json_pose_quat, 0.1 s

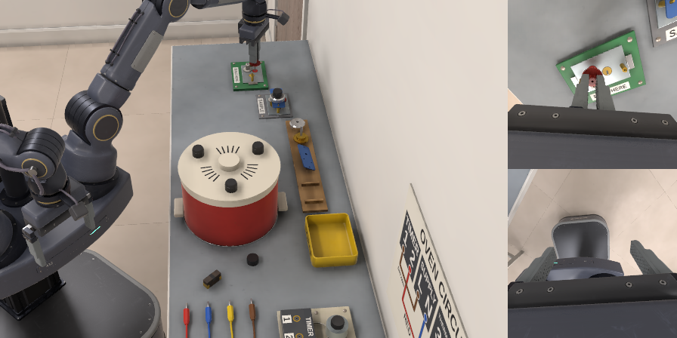R 357 -120 183, 0 0 -100, 0 -100 0, 110. L 124 750 60, 0 0 -100, 26 -97 0, 10. Base. Camera 1182 -566 1164, -46 57 -68, 78 63 0
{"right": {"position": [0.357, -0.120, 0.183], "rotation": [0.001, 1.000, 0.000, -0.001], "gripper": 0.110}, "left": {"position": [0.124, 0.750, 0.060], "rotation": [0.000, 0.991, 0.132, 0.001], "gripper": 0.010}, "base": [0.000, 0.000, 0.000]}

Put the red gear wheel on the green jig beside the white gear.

{"right": {"rotation": [0.000, 1.000, 0.000, -0.001]}, "left": {"position": [0.125, 0.750, 0.054], "gripper": 0.007}}
